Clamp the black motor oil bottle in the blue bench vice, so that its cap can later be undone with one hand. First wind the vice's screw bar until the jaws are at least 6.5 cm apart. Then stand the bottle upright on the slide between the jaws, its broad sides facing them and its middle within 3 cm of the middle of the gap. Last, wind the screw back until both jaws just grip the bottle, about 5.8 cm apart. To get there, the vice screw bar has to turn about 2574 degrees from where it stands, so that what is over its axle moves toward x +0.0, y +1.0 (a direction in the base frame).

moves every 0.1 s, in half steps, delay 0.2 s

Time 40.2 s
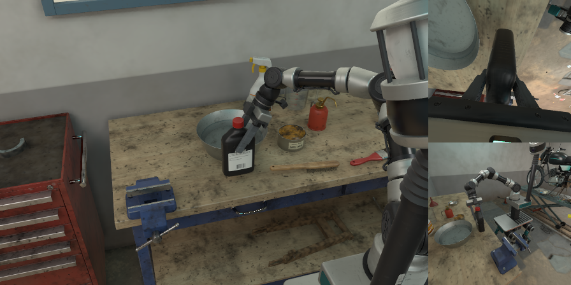C537 R510712529452587488524499403057e611637483

R445390460
R425412445
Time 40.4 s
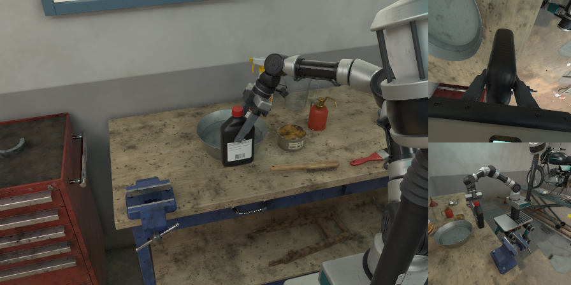C537 R508700528452587488524500403057e610633480

R409442432
R399464427
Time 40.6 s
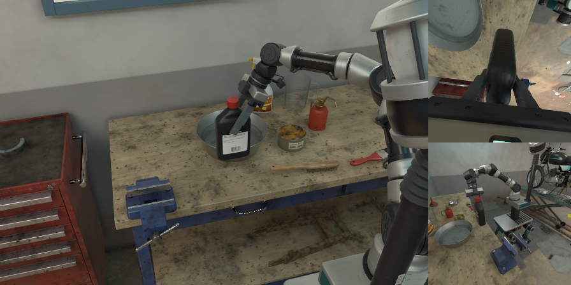C537 R503691525452587488524500403057e607629478

R396484422
R394494422
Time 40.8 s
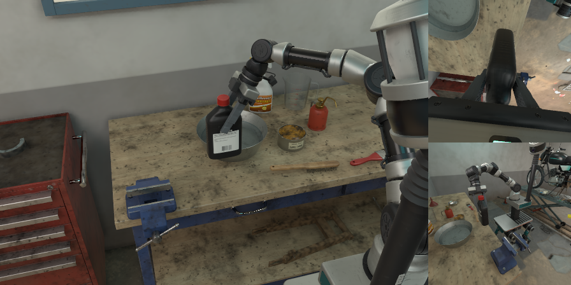C537 R495687519452587488524500403057e602626476

R394498422
R394498422e427506487
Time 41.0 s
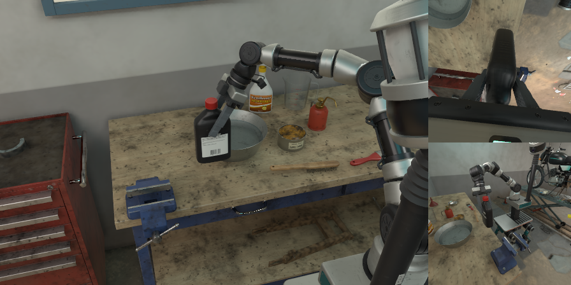C537 R486686512452587488524500403057e597625475

R394498420
R394498420
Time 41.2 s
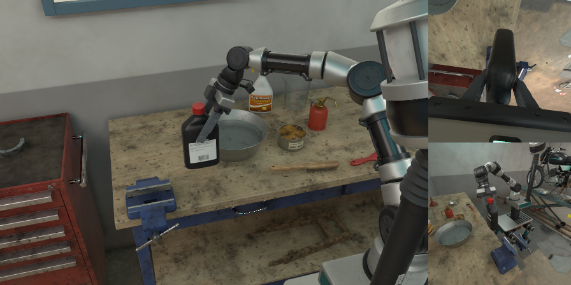C537 R476686505452587488524500403057e590624473

R394496422
R394496422
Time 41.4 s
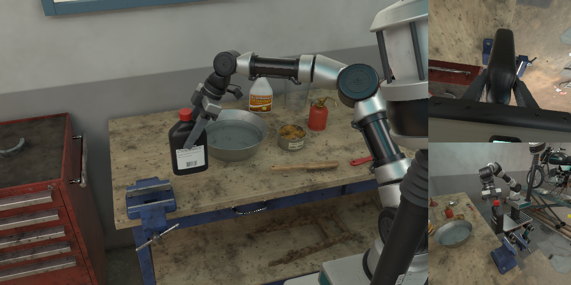C537 R467687498452587488524500403057e584625472

R401498427
R409498430
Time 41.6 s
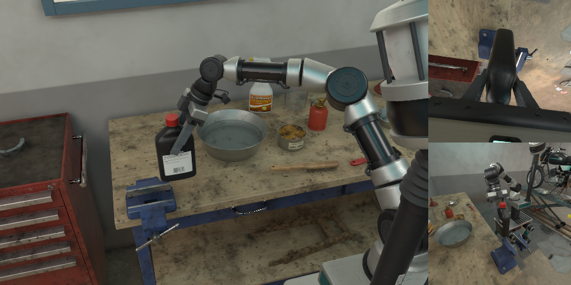C537 R457687491452587488524500403057e576626470

R424498440
R436496452
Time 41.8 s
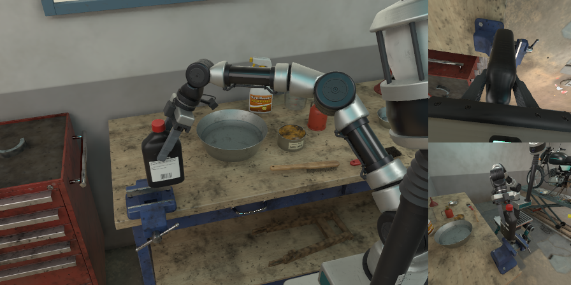C537 R448687485452587488524500403057e568628467

R462496472
R484494488
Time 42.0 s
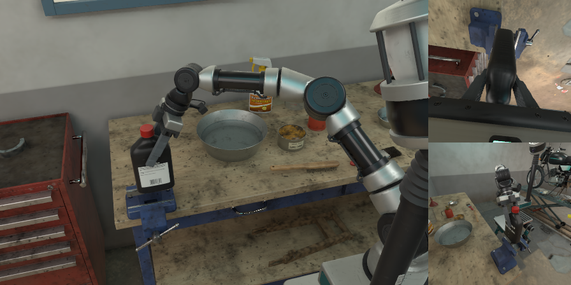C537 R441688479452587488524500403057e561629464

hold
hold
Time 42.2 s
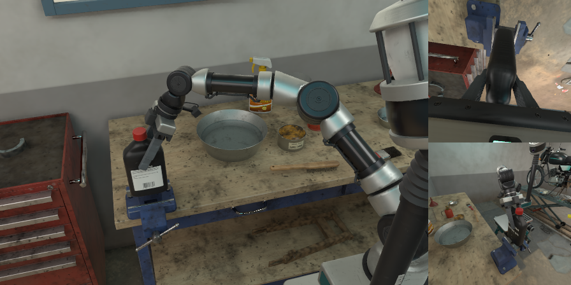C537 R437688477452587488524500403057e557631462

hold
hold
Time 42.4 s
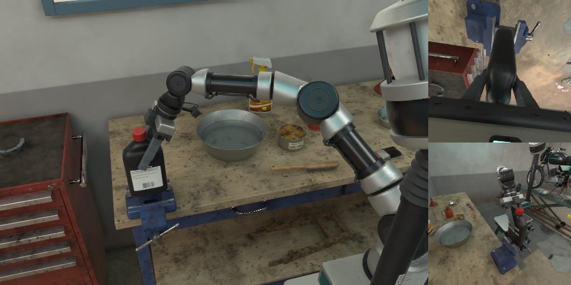C537 R438688477452587488524500403057e557631462

hold
hold
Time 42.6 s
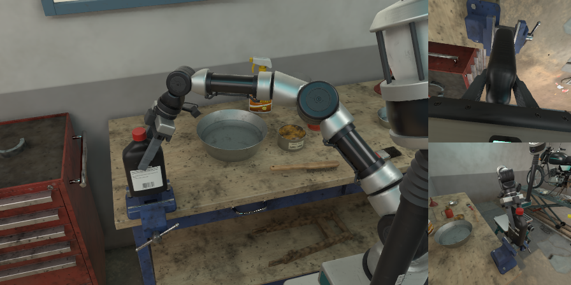C537 R437688477452587488524500403057e557631462

hold
R502492500
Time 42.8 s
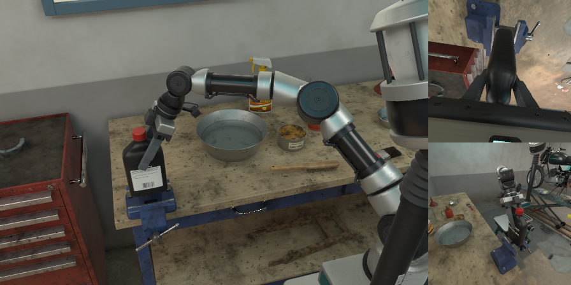C537 R438688477452587488524500403057e557631462

hold
hold
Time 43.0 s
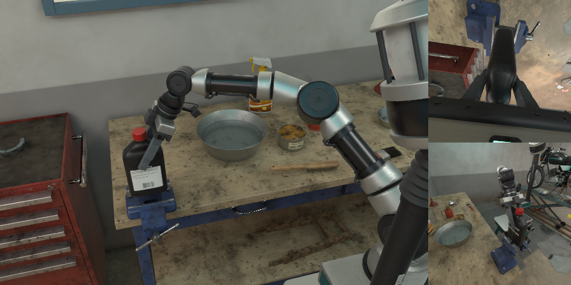C537 R438688477452587488524500403057e557631462

hold
R502520498
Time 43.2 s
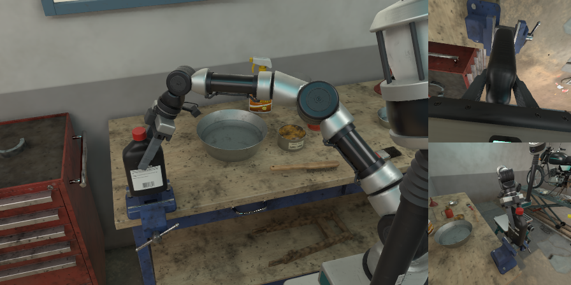C537 R438687477452587488524500403057e557631462

R502546500
R502568500
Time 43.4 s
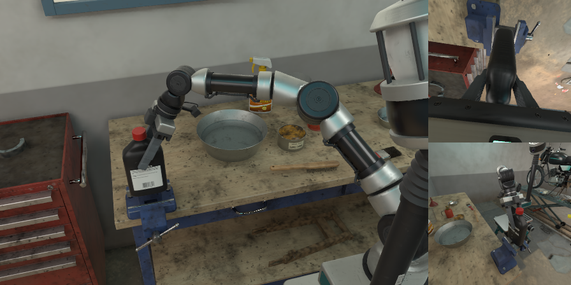C537 R437687477451587488524500403057e557631462

R502572500
R504570499e501524522
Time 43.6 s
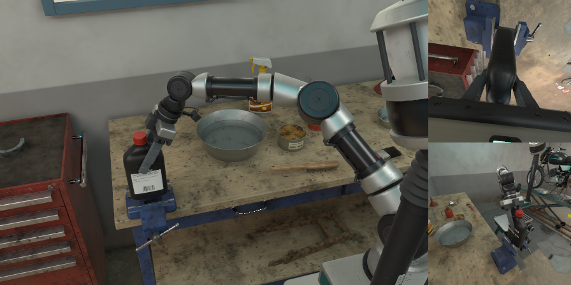C537 R437693477451587488524500403057e557632463

R504564501
R504548501
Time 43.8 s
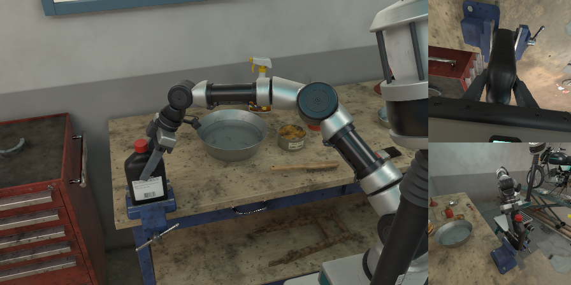C537 R437700477451587488524500403057e558633464

R502532498
R502514498
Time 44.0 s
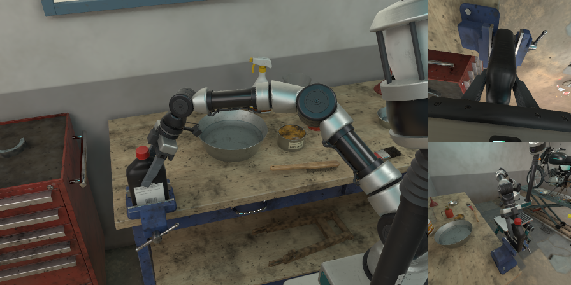C537 R438706477451587488524500403057e558635466

hold
hold
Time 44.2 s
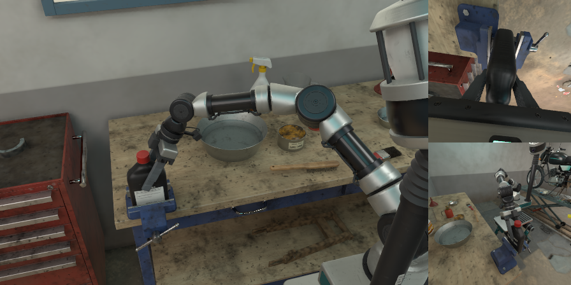C537 R438709477451587488524500403057e558637467

hold
hold
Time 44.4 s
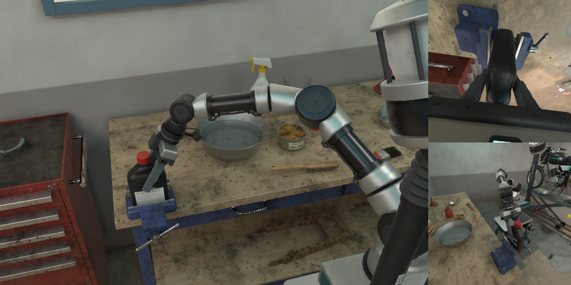C537 R438709477451587488524500403057e558637467

R500500500500498500540
R500500500500498500540
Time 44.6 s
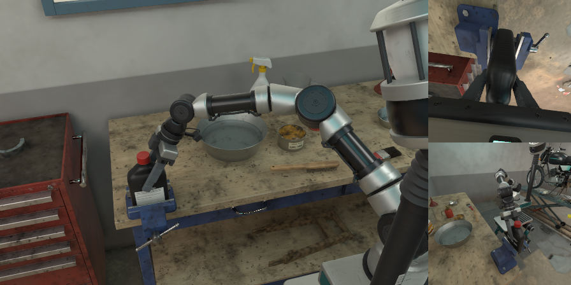C537 R438709477451587488524500403057e558637467

R500500498500500500540
R500500498500500500540
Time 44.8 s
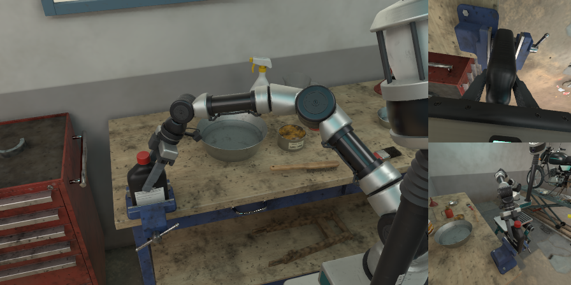C537 R438709477451587488524500403057e558637467

R500500498500500500540
R502502500500500500528
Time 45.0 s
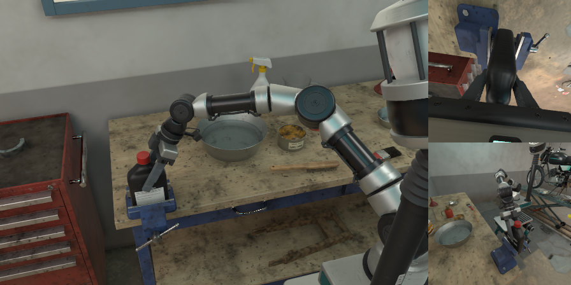C537 R437709477451586488524500403066e558637467

hold
hold
